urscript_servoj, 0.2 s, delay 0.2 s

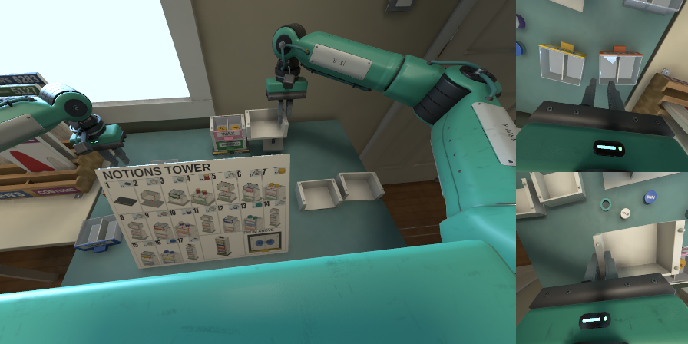R joints 89 30 -85 86 -81 101 -123, 612 -142 190, -21 0 -98, 0 100 0, 12. L joints 90 65 -96 104 89 -85 45, 553 390 117, -2 0 -100, -11 99 0, 22. Torso joints 557. Base. Head -6 54. Camera 128 -7 587, 58 -6 -81, -11 -99 0
servoj([1.5594, 0.5310, -1.4777, 1.5013, -1.4133, 1.7705, -2.1434]) # right
rq_move(228) # right
servoj([1.5667, 1.1430, -1.6672, 1.8211, 1.5582, -1.4858, 0.7898]) # left
rq_move(204) # left
set_torso([0.557])
set_base([0.000, 0.000, 0.0000])
set_head([-0.1053, 0.9438])

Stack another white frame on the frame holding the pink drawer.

servoj([1.5704, 0.2209, -1.4886, 1.1284, -1.4488, 1.7674, -2.2180]) # right
rq_move(238) # right
servoj([1.4963, 1.2258, -1.6868, 1.8311, 1.4927, -1.4003, 0.8902]) # left
set_base([0.000, 0.000, -0.0004])
set_head([-0.1039, 0.9439])
